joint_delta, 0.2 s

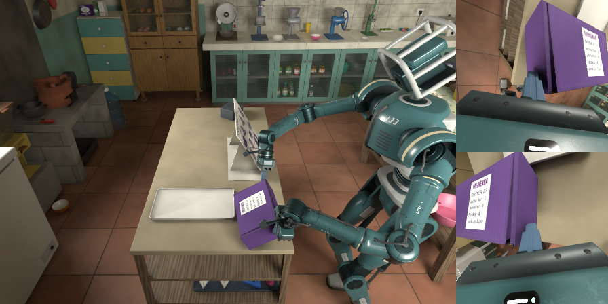R joints 65 23 -73 75 80 -69 39, 548 -31 105, 7 42 -90, 13 -90 -41, 0. L joints 44 47 -43 88 77 -78 30, 523 242 108, 16 -41 -90, 3 -91 42, 0. Torso joints 422. Base. Camera 681 1025 980, 1 -83 -55, -100 -1 -1

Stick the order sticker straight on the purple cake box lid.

R442566477647363618570500 L389559517625426652517501
